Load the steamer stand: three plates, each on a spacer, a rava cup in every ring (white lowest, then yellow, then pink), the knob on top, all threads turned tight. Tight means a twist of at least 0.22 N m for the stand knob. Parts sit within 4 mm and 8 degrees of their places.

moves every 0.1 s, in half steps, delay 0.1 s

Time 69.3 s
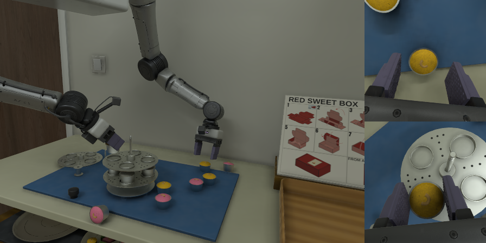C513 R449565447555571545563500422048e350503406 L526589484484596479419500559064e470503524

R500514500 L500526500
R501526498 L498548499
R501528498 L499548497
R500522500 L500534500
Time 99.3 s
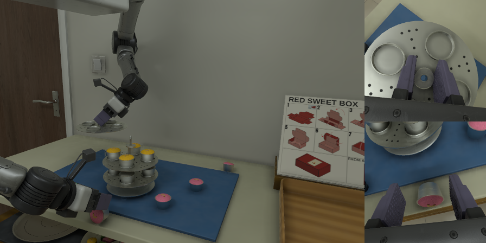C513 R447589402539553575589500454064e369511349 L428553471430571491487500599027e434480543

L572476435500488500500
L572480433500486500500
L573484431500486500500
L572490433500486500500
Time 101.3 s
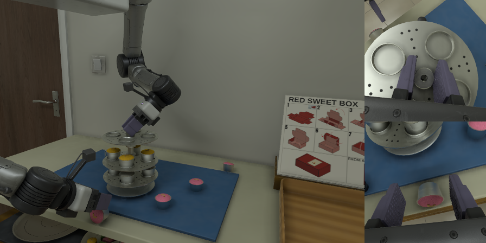C513 R447589402539553575589500454064e369511349 L458554443434572477467500594027e446503522

L498508499
L497506503501500498500
L499504502
L501504498
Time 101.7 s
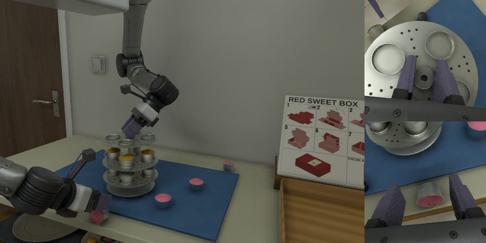C513 R447589402539553575589500454064e369511349 L457556444437574478467500594027e445503522

L501504496499500504500
L503504499497500510500
L502504501
L502508501499500504500
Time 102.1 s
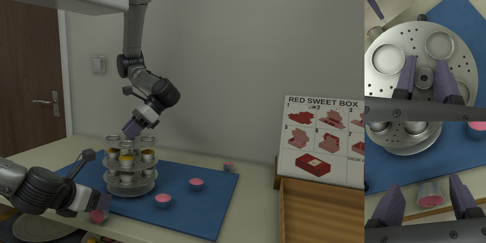C513 R447589402539553575589500454064e369511349 L458557443434571477467500594027e446504522

L502508501
hold
L500500500
hold
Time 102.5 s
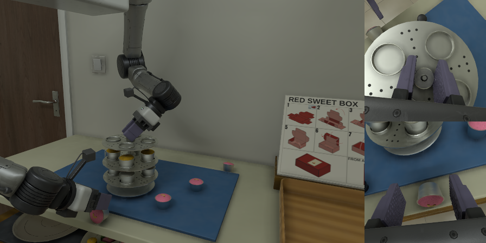C513 R447589402539553575589500454064e369511349 L458558444433571477467500594027e447504521

hold
R501518498500496500500
R501542498500490500500
R503550499500490500500 L502506501
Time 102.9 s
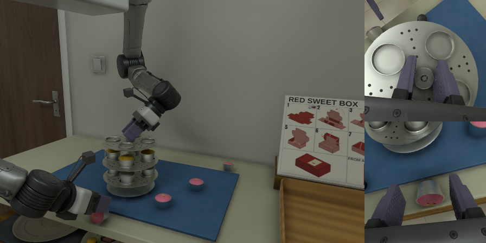C513 R447591401538553576590500456064e370511349 L457558443433571477467500594027e447504521

R502540501 L502516501
R498524499 L500518500
hold
hold
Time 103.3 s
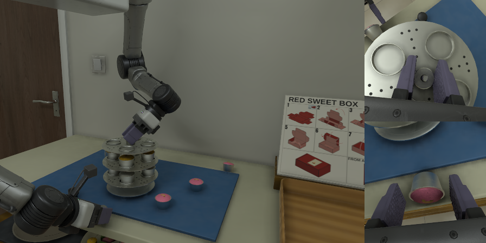C513 R447599401535552578591500459064e376514354 L458561444433571477467500594027e447504521

R500500500500500500483 L500500500500500500510
hold
hold
hold
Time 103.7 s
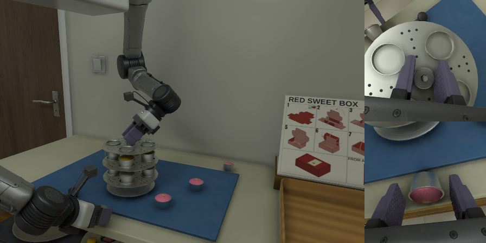C513 R447599401535552578591500459060e377514354 L458561444433571477467500594033e447504521

hold
hold
hold
R500486500497498501500 L511492504e500500500
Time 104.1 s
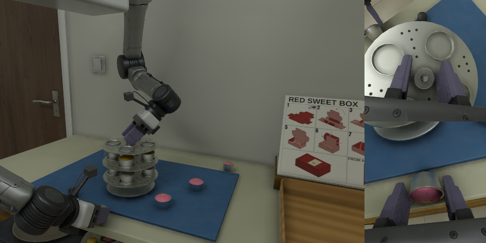C513 R447599401535552578591500459048e377514354 L458561444433571477467500594037e447504521

R499460502 L529482509
R503438505492494504500 L551474512500498500500
R502426513483484507500 L572470517500496500500
R507424517477478507500 L587476518500492500500
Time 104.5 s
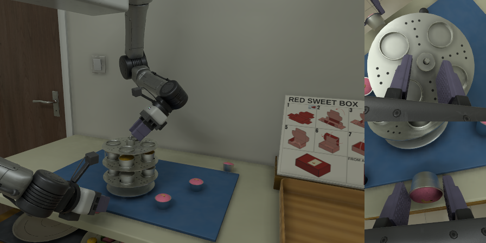C513 R447589402530557576593500463048e373512348 L465557446433571476466500594037e450504521

R506430519474478508500 L595490512500488500500
R506438521474478508500 L594508508500486500500
R506444521472476508500 L592524501500486500527
R510448522471476505500 L588538495500484500500
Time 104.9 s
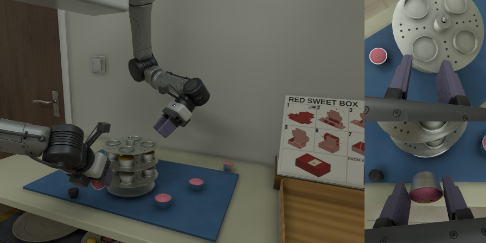C513 R448573407512575565598500481048e377508338 L488557448436570469457500590037e462506520

R510452522472476503500 L583552491500484500500
R509454524472478503500 L573562490501484498500
R510456522470478503500 L566570486501482498500
R511460525470476501500 L557576485501482498500
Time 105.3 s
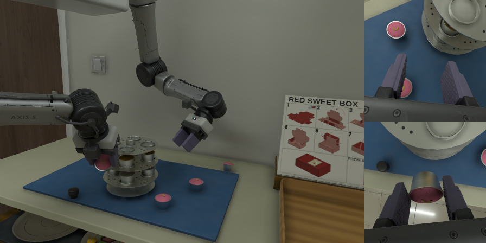C513 R450563412501588548600500498048e385511341 L504570446440570461446500584059e471510511

R511462525471476499500 L549580485501484498500
R511464525472476497500e561510520 L535572488501488498500
R512466523472476497500 L521558492500492500500
R512470523472476495500 L511536497501496498500
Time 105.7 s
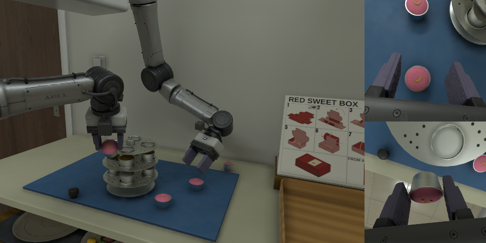C513 R452556416496595530599500514048e395513344 L512584443444570456438500579064e476513503

R513472525472476495500 L503514499501498498500
R513474523473476493500 L497504501
R514478521471476491500
R512482521471476491500
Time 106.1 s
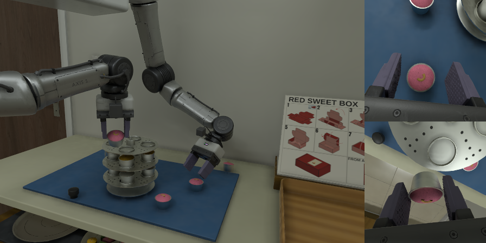C513 R455550421497600509595500532048e407514351 L513587443445571456437500578064e478514501

R513486523474476489500
R514490521475476488500
R515492520475476487500e552492528
R513500519475478486500e549490524
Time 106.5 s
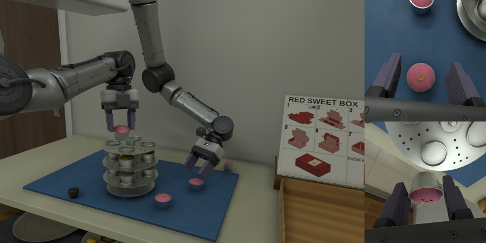C513 R458547426506599489588500548048e418514358 L513587443445571456437500578064e477514501

R513508517476478484500
R510522514479480487500
R509536511487486489500
R504532506494492494500
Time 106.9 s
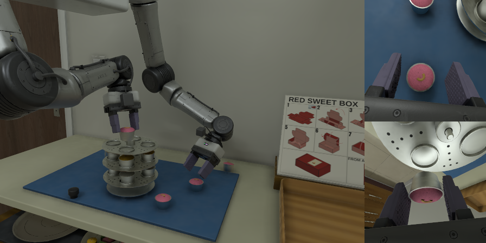C513 R461551429519595474579500561048e427512363 L513587443445571456437500578064e477514501

hold
R499502502
hold
hold
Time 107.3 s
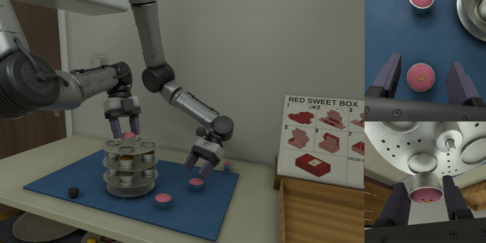C513 R461554430522594473578500563048e427512364 L513587443445571456437500578064e477514501

R496500505
R489500513
R489508513 L502516501
R496516507 L502542501
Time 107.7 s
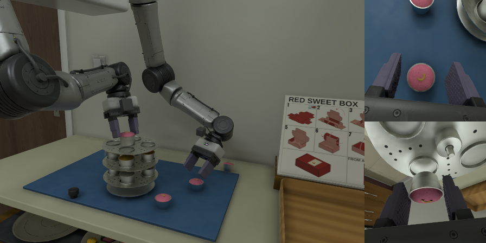C513 R459554432522594474578500563048e427512365 L513587443445571456437500578064e477514501

R500522500 L501550496
R498524499e500500500 L501540498
R498518499 L499524502
hold
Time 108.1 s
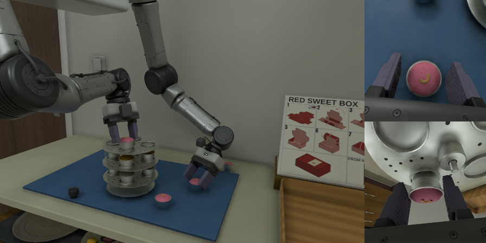C513 R459559432522594473578500563048e426513366 L513596443445571456437500578064e481515495

hold
R500500500500500500510 L502500501500500500483
L502500501
hold
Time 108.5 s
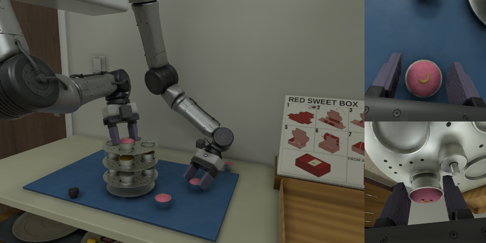C513 R459559432522594473578500563048e426513366 L513597443445571456437500578064e481515495

hold
hold
L500500500500500500497
hold
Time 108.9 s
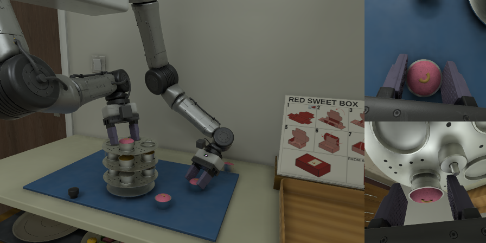C513 R459559432522594473578500563058e426513366 L513597443445571456437500578048e481515495

R502486501502502501500
R504464499503504503500 L500500500500500500496
R509450497508508507500 L498484499500500500508
R515444494517514512500e502496486 L497460501
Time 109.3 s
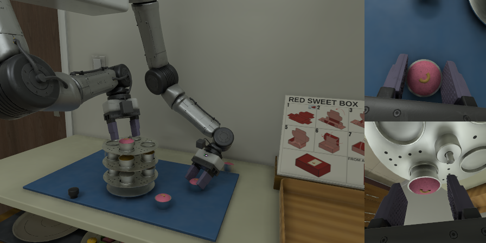C513 R460554432520595475579500561058e426513366 L513596443445571456437500578047e481515495

R518448491522518516500e499498485 L489436509
R522456490524520516500e494500487 L477416518
R522466490526522517500e491502489 L464410526
R524472491527522515500 L454410531
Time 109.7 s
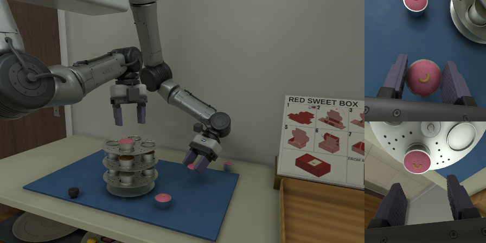C513 R464544430506599490587500550058e426512363 L510581446445571456437500578048e475513504

R527476488527520513500 L446416535e437474564
R528482490528520511506 L438422541
R529490488526520511500 L432430541
R531496489527522509500 L427434543
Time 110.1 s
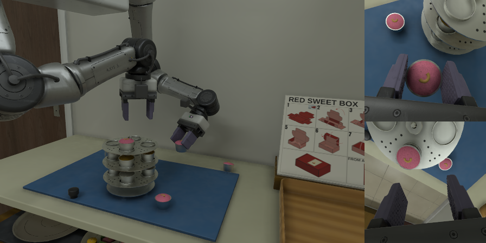C513 R470539428496599510593500536058e423513361 L498564453445571456437500578048e462507518

R531502489529522507500 L423440542
R531508489529520507500 L417444540
R531516489529520507500 L412454537
R531524489530520506500 L408462531
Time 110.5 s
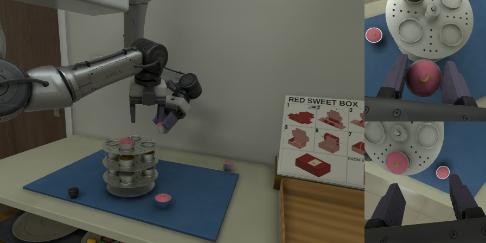C513 R477540425493594532598500521064e419514360 L481551462445571456437500578048e447497531

R531536489528520503500 L404478511e419456516
R531546489528522503500 L408500485
R529560488529522501500 L432518463
R528576490530520499500 L464526455
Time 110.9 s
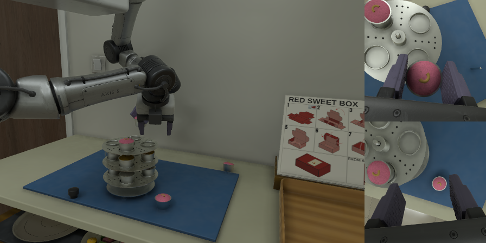C513 R483548423497585553600501505064e414515360 L461548462445571456437500578048e431488535

R526590492528518499500 L488522465
R521596494523516499500e493502516 L499510485
R513600498518512497500
R509602499509508497500
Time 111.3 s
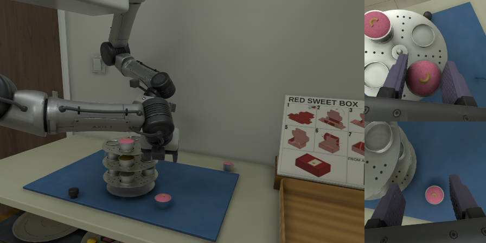C513 R488568421505573568600501492064e410517363 L458552457445571456437500578048e428491530

R504592499504504499500
R503572499
R503546497
R501520498
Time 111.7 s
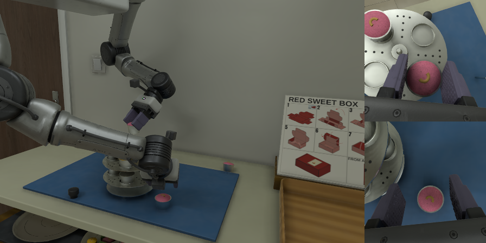C513 R489585421507570571599501490064e415516369 L459552457445571456437500578048e428491530

hold
hold
R499526502 L500514500
R500550500 L500526500
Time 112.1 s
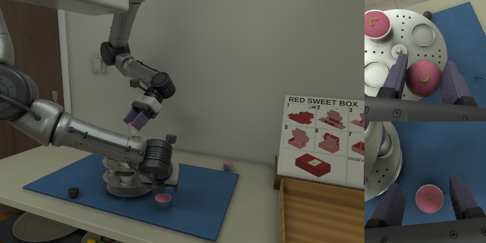C513 R489587421507571570599500490064e416516370 L459552457445571456437500578048e428491530

R500550500 L500528500
R501534498 L502524501
R501518498 L500514500
hold
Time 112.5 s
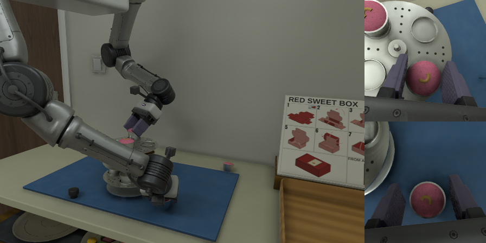C513 R489597421507570571599500490064e422515374 L459558457445571456437500578048e429493529

hold
R498500499500500500483 L500500500500500500510
hold
hold
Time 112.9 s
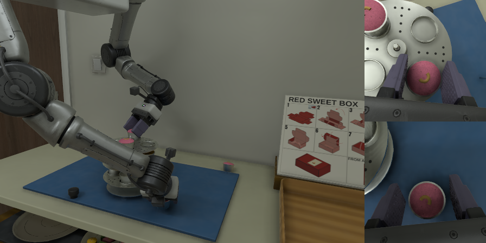C513 R489597421507570571599500490064e422515375 L458558457445571456437500578048e429493528

hold
hold
hold
R500496500500500500497 L503496503
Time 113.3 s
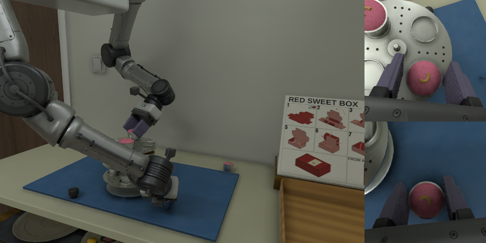C513 R489597421507570571599500490048e422515375 L459558457445571456437500578058e429493528

R502478501 L515482511
R503456503500502500500 L529464520503498499500
R506432508500506500500 L553452532504496495500
R504416514500510500500e454508472 L569450541506494494500
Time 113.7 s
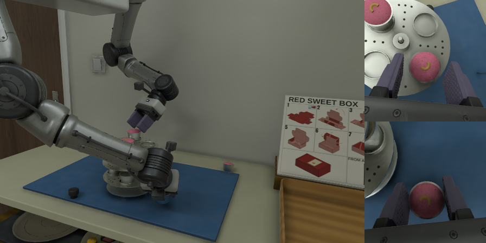C513 R490590421508571570599500488048e419516373 L463553460446572456437500577058e431491531

R508408521500514500500 L584460544510490489500
R510406527500516500500 L593476543513488485500e533500515
R510406533501520498500 L600492541516486484500
R508410539500522500500 L601506539516484482500
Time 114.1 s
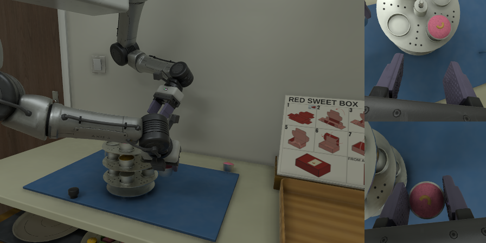C513 R492568427517571568597500476048e408518369 L484546470458581459430500571058e440490536

R506414546502524501500 L601520537518484483500
R502420553502528501500 L602532535518484483506
R488432557500530500500 L599540530520486483500
R474448559500532500500 L594546529520484483500
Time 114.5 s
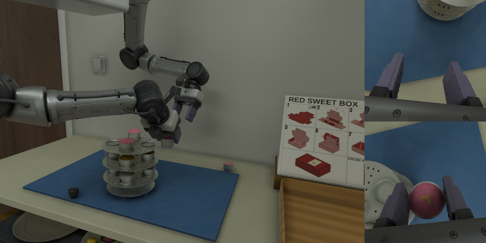C513 R492553436529571564591500459048e403519376 L504550477471589465423500564058e448493536

R453476554501530498500 L594552527520484483500
R436504542501524498500e415494548 L591556525521484486500
R439522524500514500500e429492523 L587560522521484486500
R455524510e452494505 L586564522522484484500
